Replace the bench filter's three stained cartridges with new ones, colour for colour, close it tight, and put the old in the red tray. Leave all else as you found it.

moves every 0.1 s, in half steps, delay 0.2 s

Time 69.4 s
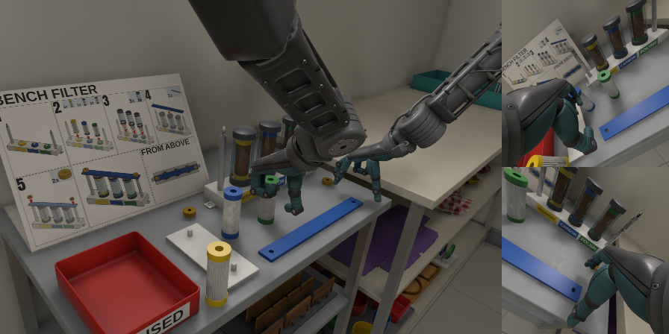C525 R577609459500600500430500571096t515487623i523603625m507607625r490540566e642484448 L519592402500600500570500429031t516484608i516421609m506457575r490460566e490486331

Lt499522507i507483505m501446536
Lt499513502i504493501
Lt499505500i504497500m501475502
Lt499502500i502499500
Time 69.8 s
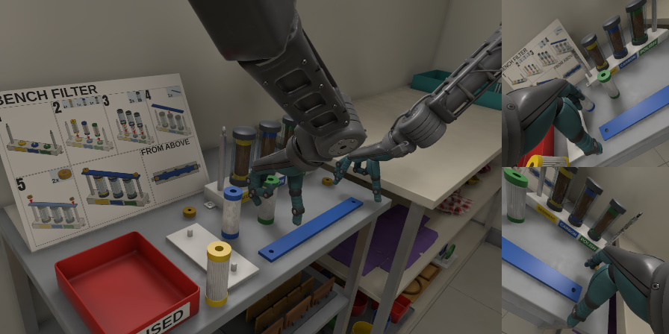C525 R577609459500600500430500571096t515487623i523603625m507607625r490540566e642484448 L519592402500600500570500429090t516509623i521396624m506410626r490460566e490486331

hold
hold
R489480500500506500500t500512501i500490500m500487500 L485492499t500489501i500512501m500511500
R477458500500512500500 L467480497500502500500t500484501
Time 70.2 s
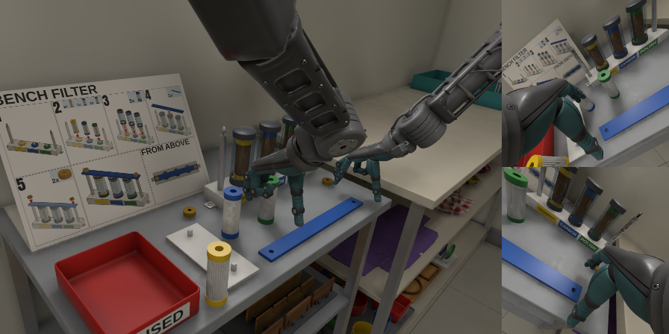C525 R577609459500600500430500571096t515487623i523603625m507607625r490540566e642484448 L519592402500600500570500429096t515512623i524394624m506394626r490460566e490486331

R461426497501522502500t500513500i500490499m500487500 L437466495501506502500t500486501i500512500m500511500
R453406500501528502500t500507501i501500500m500497500e514462450 L418456495501508502500t500488500i500510500m500511500
R448394502500532500500t501524500i500490501m499488500r500501498e517466471 L405450496500510500500t500494500i500511500m500511500
R442394504500532500500t500509500i500495500m500496500r500501500e512480485 L405448496500510500500t500494500i500504500m500506500
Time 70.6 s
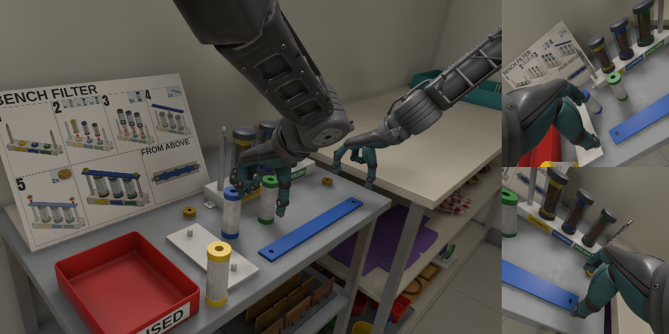C525 R572599459500600500438500578075t515502624i523591625m507592625r490540566e643481442 L510587401500600500568500427073t515496625i524409626m506407626r490460566e485483329

R430402499500534500500t501517498i499490499m500492499r500500498e496500495 L403448496500510500500t500496500i500504500m500505500
R418416497500534500500t499488499i500504499m500504500r500499501e475526502 L407448495500510500500t500495500m500503499
R401438501500536500500t499487500e448552510 L405448496500510500500t501481498i499510499m500510498r500500498
R390460501500538500500e421570511 L408452497500510500500t500494500i500503500m500504500r500500499
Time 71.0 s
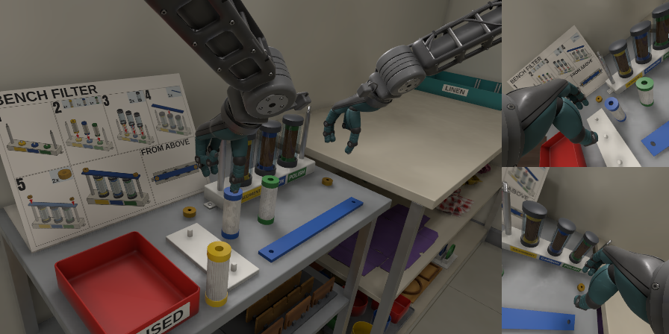C525 R559578459500600500457500590050t516519624i523583625m506584625r490541565e645476437 L492576400500600500563500422056t515489625i524417626m506417626r490460566e469471325

R381480500502536499500e398580517 L427462496500508500500t499505500i500498500m500499501r500500501
R379494500502534499500e382578525 L450474497m500496501
R380500502500532500500e371568527 L478486497500502500500r500500501
R382500502500532500500e368554522
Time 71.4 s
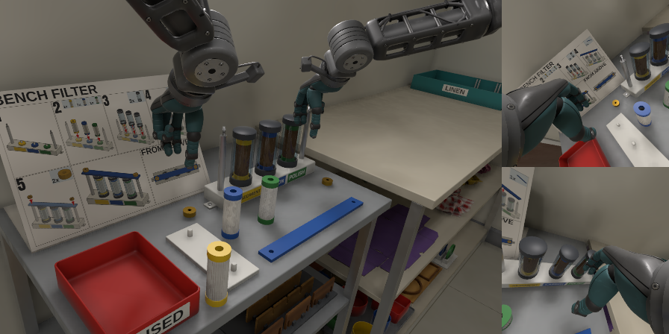C525 R537571459500600500481500598070t515504624i523589625m506589625r490540566e630489440 L475567400500600500558500419048t515484624i523420625m506420625r490460566e457456324

R386500500500530500500e365542527
R396502501500528500500e371530537
R420512503500522500500e397518539
R450524503500514500500t500501500i500499500e429510534
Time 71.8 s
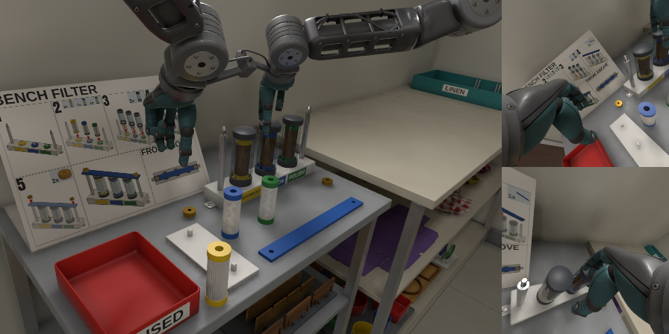C525 R513571459500600500503500600070t515504624i523589625m506589625r490540566e604501445 L473566399500600500558500418053t515487624i523419625m506419625r490460566e455454324

R481538500t501511500i500494500m500495500r500501499e458508532
R494542502t500504500i500497500m500496500r500501500e477506530
R501530502t501514499i500492500m500492499r500500499e488504521
Rt500497500i500501500m501500500r500500501
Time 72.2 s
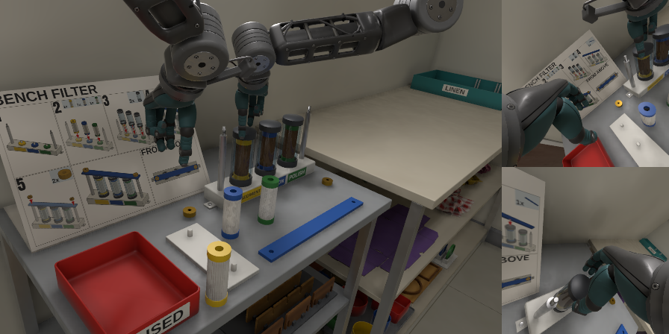C525 R504577459500600501512499599062t515510624i523586625m506587625r490540565e587503452 L473566400500600500558500418053t515487624i523419625m506419625r490460566e455454324

Ri500502500m500502500
Rt500499500i500495500m500496500r500500501
R500500500t499500500i500494500m500495500
Ri500495500
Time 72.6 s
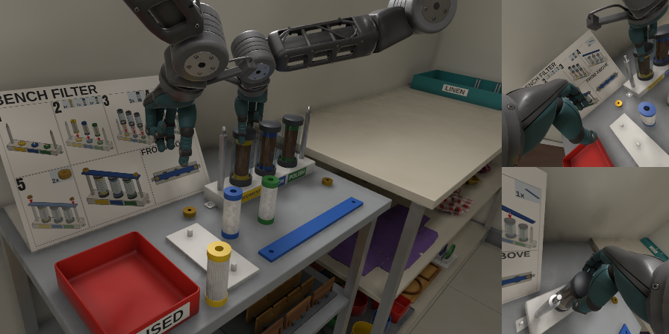C525 R504579460500600500512500599061t515509624i523585625m506585625r490540566e585504455 L473566400500600500558500418053t515487624i523419625m506419625r490460566e455454324

Rt500505500m500499500
Rt501521498i500492499m500492499r500500498
Rt503538491i499482497m499484496r500500497
Rt504548484i498476495m499478493r500500497
Rt504542487i498479496m499480494r500500497
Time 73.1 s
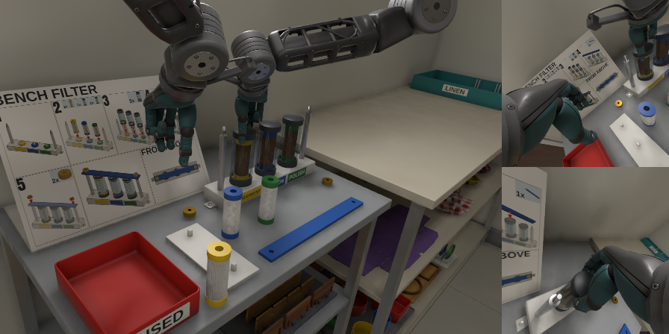C525 R504579459500600500512500599050t515513624i524578625m507579625r490540565e586504455 L473566399500600500558500418053t515487624i523419625m506419625r490460566e455454324

Rt503538489i498480496m500481495r500500497
Rt502531492i498484497m500485496r500500497
R501500502t501522496i499488498m500489498r500500497
Rt500516498i499492499m500492499r500501497
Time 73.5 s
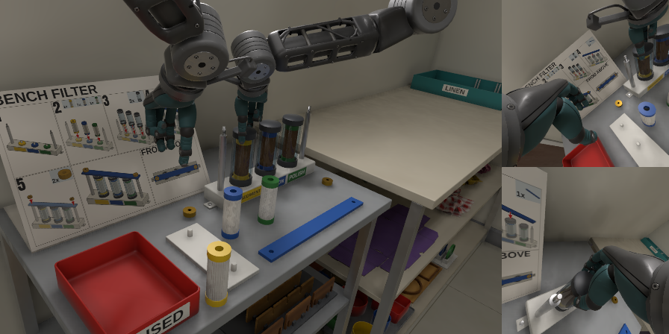C525 R504579459500600500512500599049t515514624i524578625m506578625r490540561e585504455 L473566399500600500558500418053t515487624i523419625m506419625r490460566e455454324

R501500502500484500500t501519497i499490499m500491498r500501497e509504526
R501500502500456500500t501523496i499488498m500489497e527510558
R499500503500424500500t501531493i499484497m500486496r500501499
R496500501499398498500t498540489i499480496m500483495e560506602
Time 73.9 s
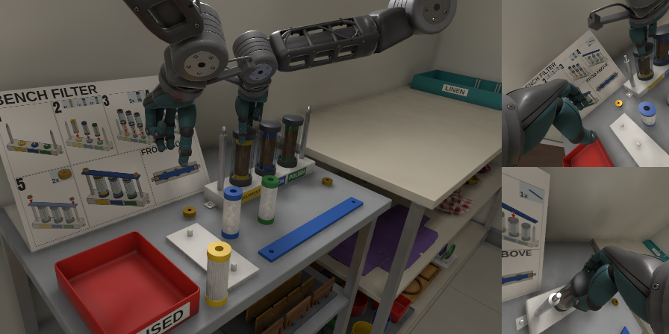C525 R504579459500600500505500600050t517513624i523578625m506578625r490541557e586504456 L473566399500600500558500418053t515487624i523419625m506419625r490460566e455454324

R497498499499384498500t497544486i499478495m500482494r500501499
R498498501499380498500i498479495
R500498500500380500500t500542488i498480496m500483495
R499498503500380500500t500538490i498482497m500484496
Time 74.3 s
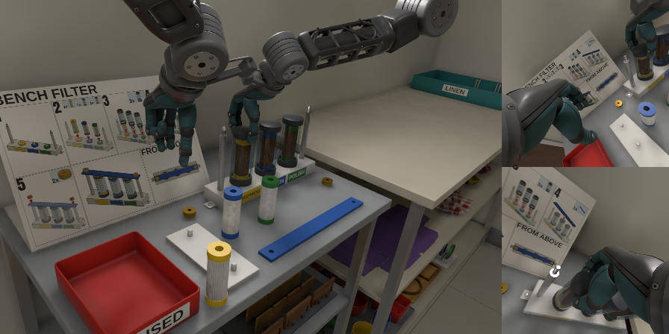C525 R503579459500600500440500580049t516513624i524576625m506577625r490543556e597505475 L473566399500600500558500418053t515487624i523419625m506419625r490460566e455454324

R499498503499380498500t500533492i498485497m500487496r500501500
R499498503499380498500t499527495i498488498m500489498e457444641
R499498503499388498500t499522496i499491498m500492498
R498498505499400498500t499519497i499492499m500493499
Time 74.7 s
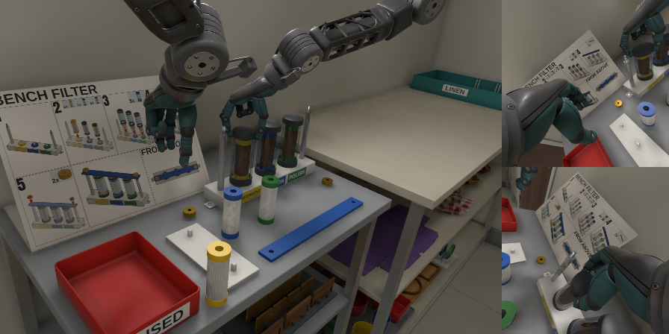C525 R503578459500600500400500510049t515513625i524577625m507578625r490543556e601500500 L473566399500600500558500418053t515487624i523419625m506419625r490460566e455454324

R497498503499410498500t498518497i499492499e382416599
R497498503497418499500t499524496i498489499m500490498
R494496502499424498500t501535492i498484497m499485496
R494496506501444497500t500518498i499492499m500493499
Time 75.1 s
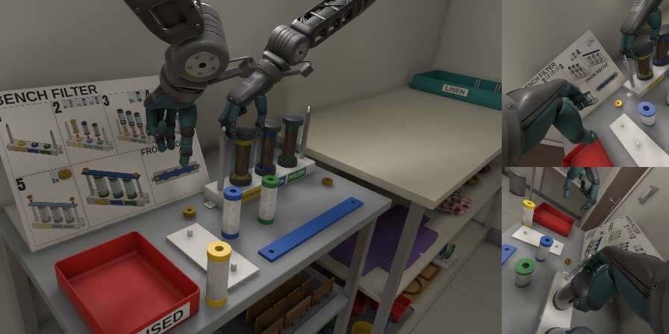C525 R503578458499600500417500444050t515512624i524577625m507578625r490544556e584486523 L473566399500600500558500418053t515487624i523419625m506419625r490460566e455454324

R493498509501470497500t500499500i500501500m500501500 L498500501
R496498506499504498500t499498500i500503500m500503500e496496501
R496498501500538500500t498496500i500504500m500505500e582554492
R502500499500568500500t498494500i500507500m500507500r500499502e632590472
